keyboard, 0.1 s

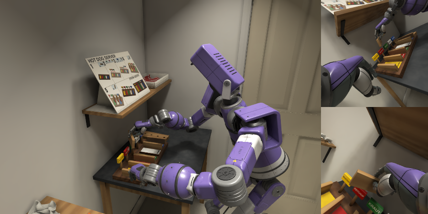R -168 604 1118, -45 89 -5, -89 -45 -1, 0, tips 17 58 115, 23 83 126, 5 41 64, -10 38 58. L -115 665 799, -19 94 29, 54 35 -77, 28, tips 14 -25 125, 21 -68 125, 4 -68 125, -13 -69 122. Base. Camera 792, -1 34 94, 100 2 0

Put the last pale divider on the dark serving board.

R> d6 w3 q2
